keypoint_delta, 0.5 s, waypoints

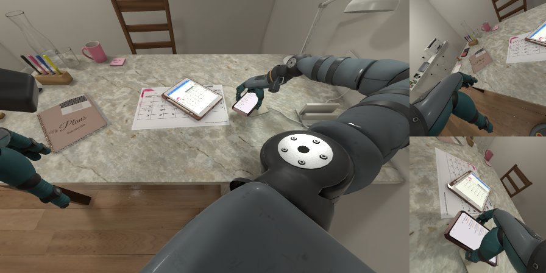R 187 447 473, 0 100 -1, -79 0 62, 76, tips 15 3 125, 24 94 126, 6 94 125, -10 42 56, -22 42 51. L -256 236 82, 0 100 0, 71 0 -70, 96, tips 15 12 123, 21 -106 124, 4 -106 125, -13 -107 122, -28 -104 102. Camera 519, 0 83 55, 100 0 0

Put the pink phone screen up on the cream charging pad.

R546542532489501509514501494t501518500i499492501m500490499r500500500l501500500 L500500500
